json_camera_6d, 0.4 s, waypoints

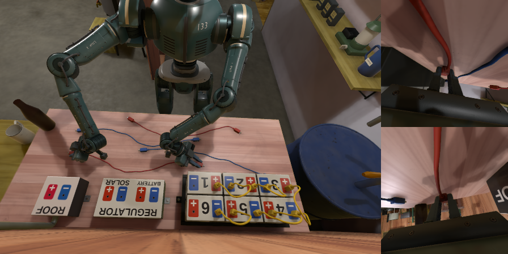R -551 122 810, -80 29 53, -1 87 -49, 17. L 40 180 845, 68 57 46, 35 -81 48, 17. Base. Camera 836, 6 -49 -87
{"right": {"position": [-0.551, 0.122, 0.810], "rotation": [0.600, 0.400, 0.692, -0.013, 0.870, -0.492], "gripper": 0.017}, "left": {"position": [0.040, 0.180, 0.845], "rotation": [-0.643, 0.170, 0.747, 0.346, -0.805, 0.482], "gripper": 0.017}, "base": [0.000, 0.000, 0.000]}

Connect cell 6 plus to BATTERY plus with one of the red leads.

{"right": {"position": [-0.538, 0.124, 0.796], "rotation": [0.643, 0.417, 0.643, -0.037, 0.855, -0.518], "gripper": 0.000}, "left": {"position": [0.040, 0.171, 0.836], "rotation": [-0.699, 0.197, 0.688, 0.304, -0.788, 0.535], "gripper": 0.000}, "base": [0.000, 0.000, 0.000]}
